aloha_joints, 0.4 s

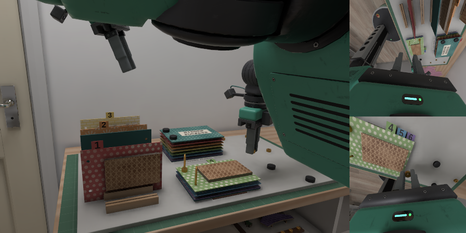R joints 77 32 -97 121 -106 84 60, 427 -78 947, -1 0 -100, 50 -86 -1, 16. L joints 106 69 -93 122 119 -85 120, 437 263 1176, -14 -34 -93, 92 -40 1, 28. Torso joints 720. Base. Camera -116 355 1211, 91 -33 -26, -34 -94 2
[1.850, 1.202, -1.630, 2.124, 2.084, -1.491, 2.091, 0.25, 1.349, 0.562, -1.692, 2.118, -1.852, 1.464, 1.055, 0.15, 0.720, 0.000, 0.000, 0.000]

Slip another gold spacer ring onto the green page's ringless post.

[1.850, 1.202, -1.630, 2.124, 2.084, -1.490, 2.091, 0.25, 1.351, 0.304, -1.656, 2.038, -1.822, 1.524, 1.220, 0.11, 0.720, 0.000, 0.000, 0.000]
